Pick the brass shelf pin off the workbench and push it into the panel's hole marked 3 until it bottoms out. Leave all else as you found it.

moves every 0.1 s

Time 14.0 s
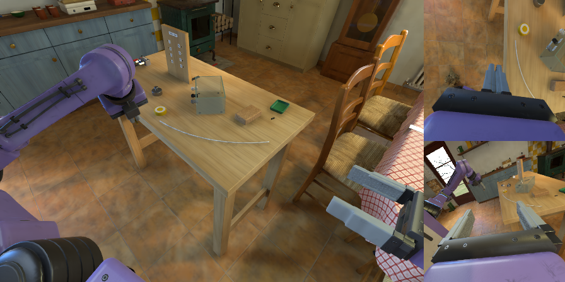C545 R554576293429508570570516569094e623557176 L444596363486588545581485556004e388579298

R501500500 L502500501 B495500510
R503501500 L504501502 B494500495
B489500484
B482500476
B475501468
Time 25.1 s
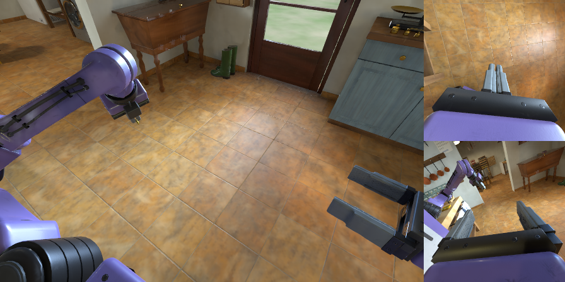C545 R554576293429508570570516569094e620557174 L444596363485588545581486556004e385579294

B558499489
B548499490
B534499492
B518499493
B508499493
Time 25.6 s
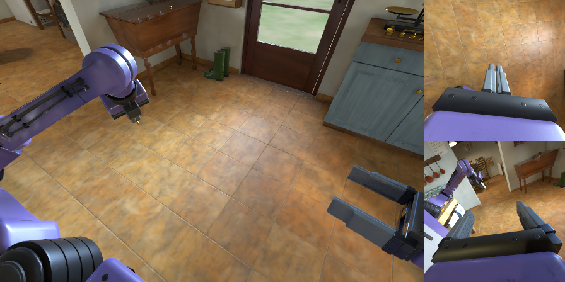C545 R554576292429509570570516569094e622557176 L444596363485588544581486556004e386578295

B505499494
B510499491
B516499485
B522498478
R502500501 B527498472
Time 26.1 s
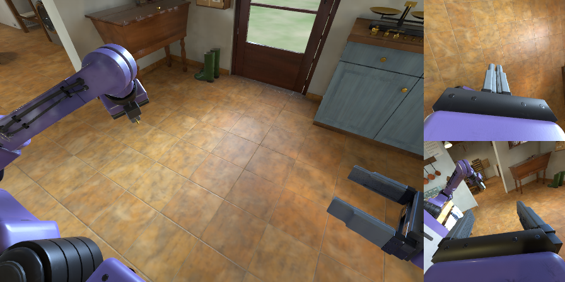C545 R554576293429509570570516569094e622557177 L444596363485588545581485556004e385579294

B532498467
L501500500 B537498464
R501501501 B542497458
B547497454
L502500501 B551497451
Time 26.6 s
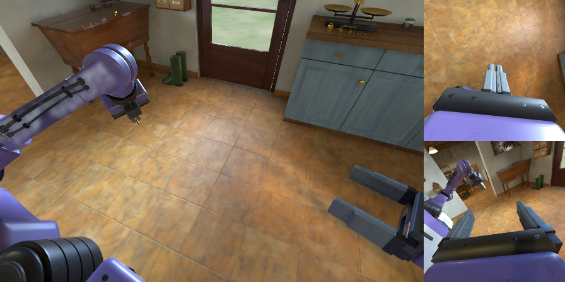C545 R554576292429508570570516569094e622557176 L445596363485588545581485556004e384579293

B555496448
B559496443
R501500500 B562496440
B566495438
L501500500 B569495433
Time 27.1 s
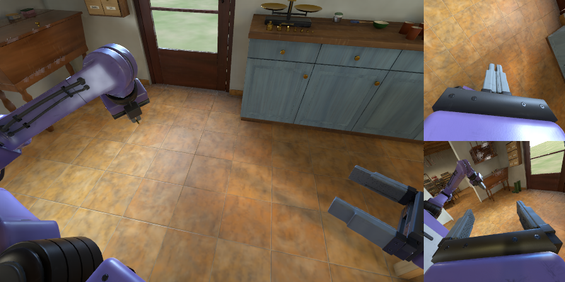C545 R554576292429509570570516569094e622557177 L445596364485588545581485556004e383578291

B572495431
B573495430
B576494426
R501500499 B578494424
L502499500 B579494423
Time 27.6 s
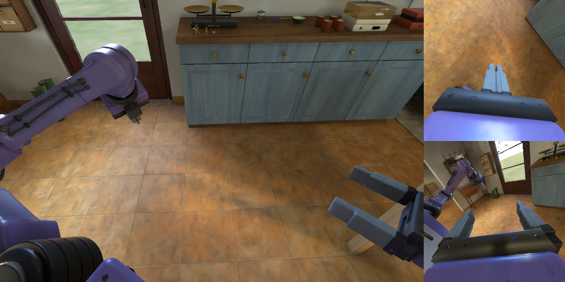C545 R554576292429509570570516569094e621557176 L445596363485588545581485556004e383578291

B579493422
B580493421
B581493422
B581494424
B580494423
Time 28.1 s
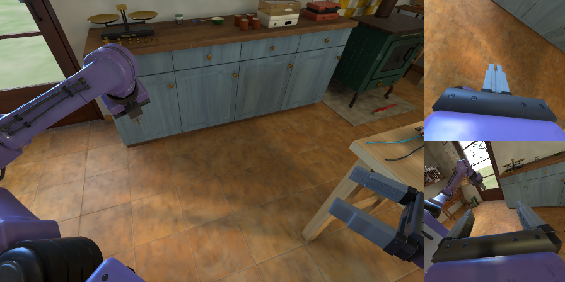C545 R554576292429509570570516569094e621557176 L445596363485588544581485556004e383578291

B579494424
B578494424
B577494427
B575494429
B572495431
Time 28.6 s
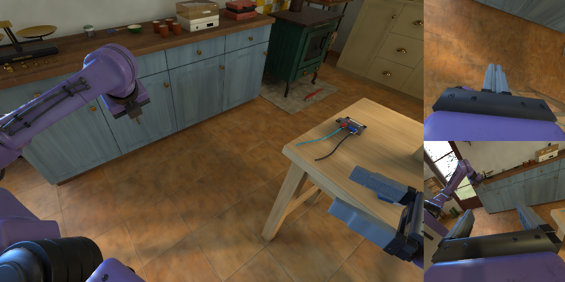C545 R554576292429509570570516569094e621557176 L445596363485588544581485556004e383578291

B569495435
B566496438
B564496441
B560497445
L499500499 B556497447
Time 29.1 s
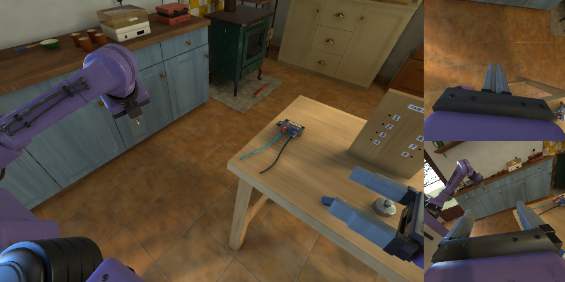C545 R554576292429509570570516569094e621557176 L445596363485588544581486556004e384578292

B552497452
B548498455
B544498461
R499500500 B539499465
L499499499 B534499470
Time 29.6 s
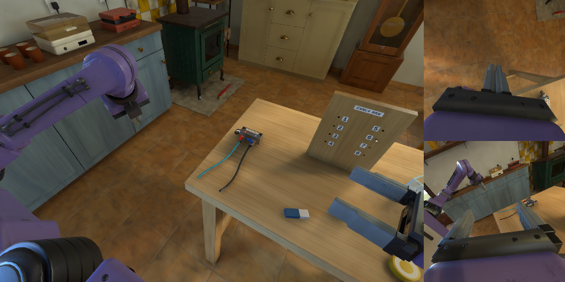C545 R554576292429508570570516569094e621557176 L445596363485588544581486556004e385578294

B529499476
B524500479
B519500485
L498500499 B513500489
B508500492
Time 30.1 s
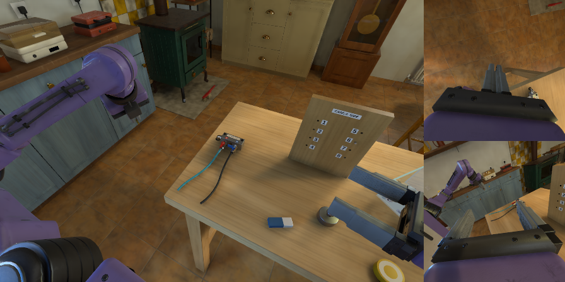C545 R554576292429508570570516569094e622557176 L444596363485588544581486556004e386578296

R499499499
L500499499
hold
hold
hold
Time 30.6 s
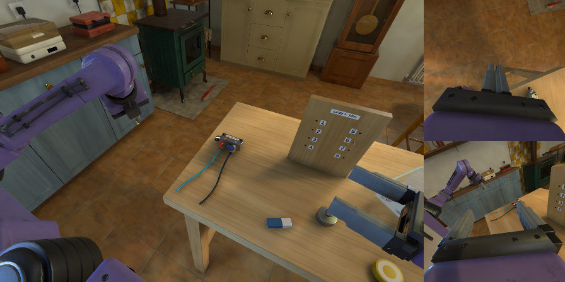C545 R554576293429508570570516569094e622557177 L444596363485588545581485556004e387579297

hold
hold
L503500499499498499500
L507501498497496499500
L515502496494493498500
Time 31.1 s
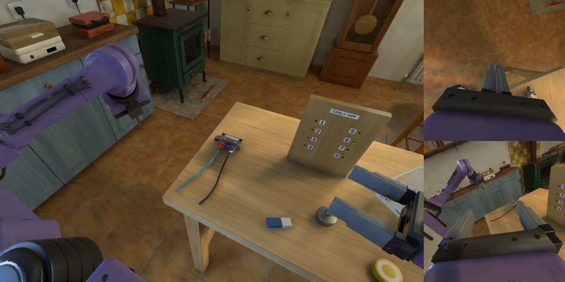C545 R554576293429508570570516569094e622557177 L446596363485589542580486559004e387578298

L522504495491490497500
L528505493489487495500
L532505492487485494500
L535505491487484494500
L536505491486483494500
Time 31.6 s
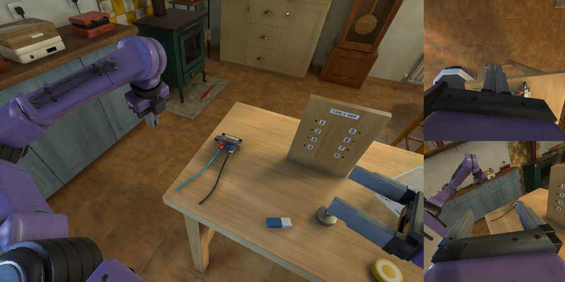C545 R554576293429508570570516569094e622557176 L459599360485596522564493576004e396572308

L536505491486483494500
L536505491486483494500
L536504491487483494500
L536504491487483494500
L537504491487484494500
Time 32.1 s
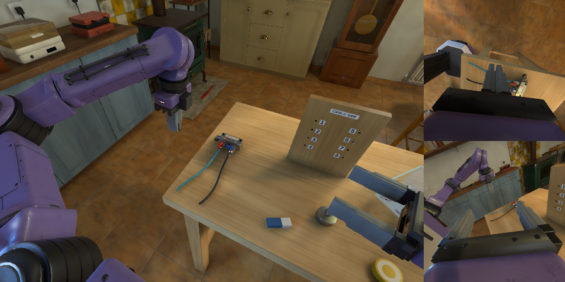C545 R554576293429508570570516569094e622557176 L475601356490600498541506591004e407565317

L537504491486484494500e523495514
L537504492486484493500
L537504492486483493500
L537504492486483493500
L537503492486483494500
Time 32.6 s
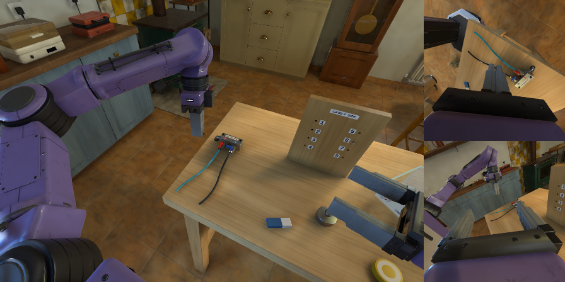C545 R554576293429508570570516569094e622557176 L492603352503597475518524595004e418562323

L538503492487483494500
L538503492487483494500
L538503492487483493500e516507508
L538502493486483493500
L538503493486483493500
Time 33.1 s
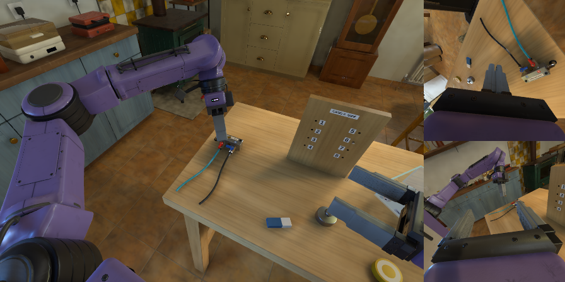C545 R554576293429508570570516569094e622557177 L509604349520589458496543590004e426563327

L538502494486483494500
L538503494487483494500
L538502494487483494500
L538502494487482493500
L538502494486483493500e509512504
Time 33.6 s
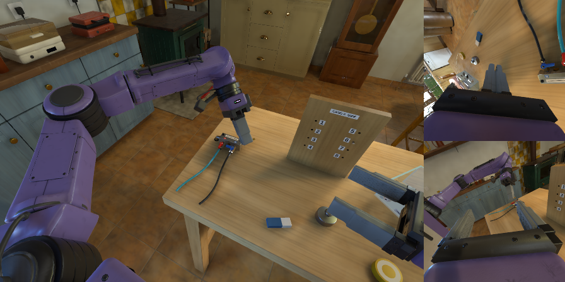C545 R554576293429508570570516569094e622557177 L527605346540576449479562575004e433566329

L538502495486483493500e509513504
L538502495486483493500e509513504
L538501496487482493500e507510503
L538501496487482494500e506510502
L537501496487483494500e506512502
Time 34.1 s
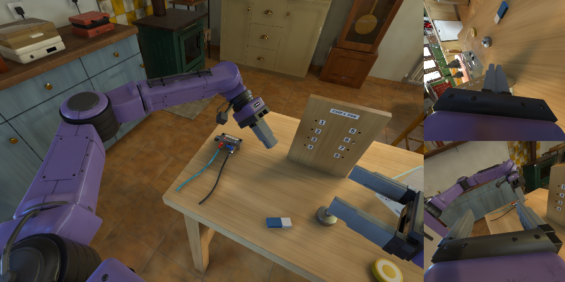C545 R554576293429508570570516569094e622557177 L544605343560560447468579553004e437570331

L537502496487483494500
L536501498487483493500
L535502499488484494500
L531502502489486495500
L527503505491488497500
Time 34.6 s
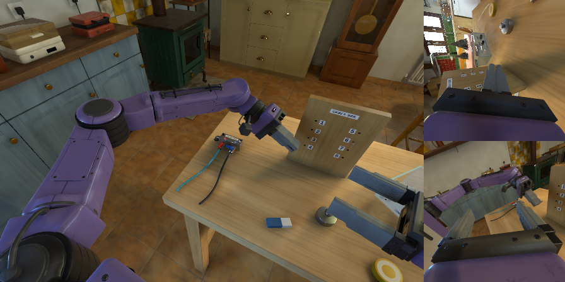C545 R554576293429508570570516569094e622557177 L559606343576545453465589528004e442575332

L521503508493490498500
L516503509495492498500
L511502507497495499500
L507501505499497499500
hold
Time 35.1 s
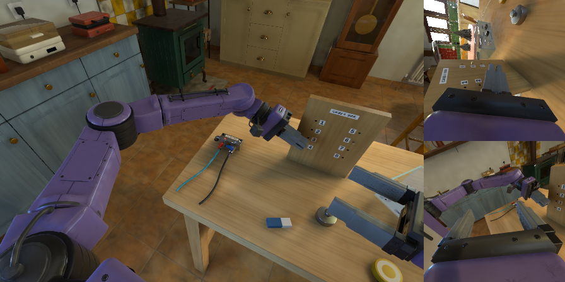C545 R554576293429508570570516569094e622557176 L566607346581541458464591519004e446577332

L501501501500499500500
hold
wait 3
L500499500
hold
hold
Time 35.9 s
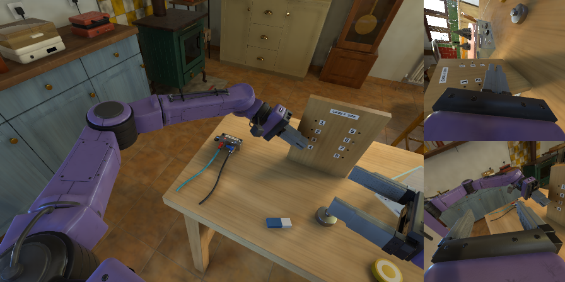C545 R554576293429508570570516569094e622557177 L566607346581541458464591519004e446577332

hold
L504502503500500499500
L508503505499501498500
L509504507
L507502507499500498500
L505500506499499497500
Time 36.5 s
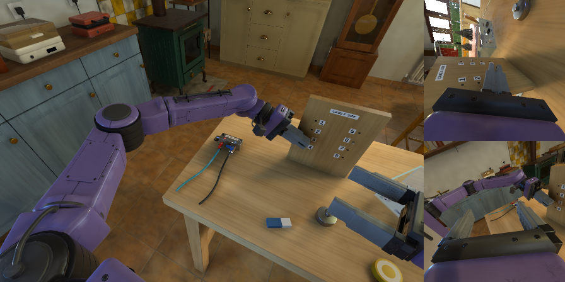C545 R554576293429508570570516569094e622557176 L568609348582539457466592518004e450579332

L503499505498499495500
L502499505497500495500
L502499505497500494500
hold
hold
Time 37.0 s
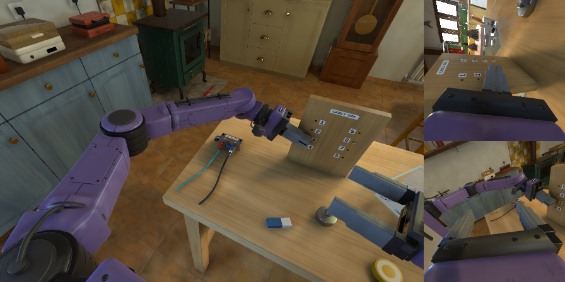C545 R554576293429508570570516569094e622557177 L570609350584531456472595515004e451583332

hold
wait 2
L501499502499499498500
L501499503499499497500
L502499504498499496500
L502499504498500496500
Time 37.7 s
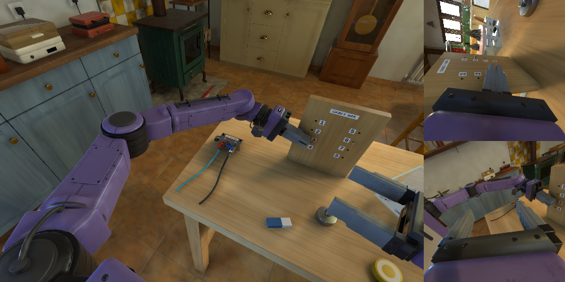C545 R554576293429508570570516569094e622557177 L570609351585528456475596513004e451584332

L502499504497500495500
L502499504498499495500
L502499504498499495500
L502499504498499496500
hold
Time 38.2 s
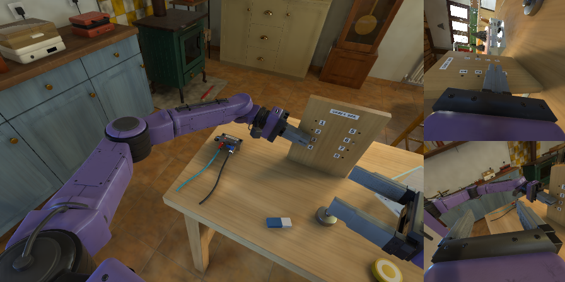C545 R554576293429508570570516569094e622557177 L570609351587520454482598510004e452588332

hold
hold
L501499502
L501499501500499499526
L501499500
hold
